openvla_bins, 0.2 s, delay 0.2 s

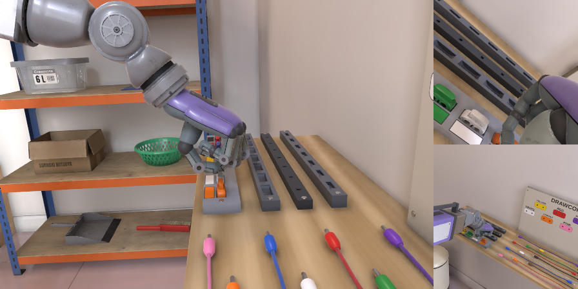R 3 47 487, 5 96 28, 100 -5 -1, 0, tips 17 41 102, 20 51 101, 7 32 73, -8 28 66, -17 31 57. Base. Camera 212, -5 -96 -28

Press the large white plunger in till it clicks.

128 130 133 128 128 128 0 128 128 128 128 127 127 128 129 127 128 128 128 128 128 128 128 128 128
